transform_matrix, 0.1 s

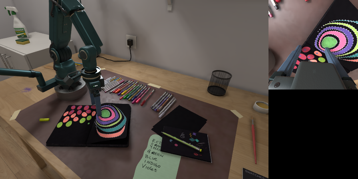R 215 -38 25, -3 -3 -100, 89 -45 -2, 69. Camera 626 -341 434, -48 68 -56, 82 57 -2
matrix: 0.450 0.892 -0.034 0.215 0.892 -0.451 -0.031 -0.038 -0.043 -0.016 -0.999 0.025; gripper: 0.069

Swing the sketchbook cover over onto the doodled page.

matrix: 0.424 0.882 -0.204 0.211 0.891 -0.447 -0.082 -0.035 -0.163 -0.147 -0.976 0.018; gripper: 0.064
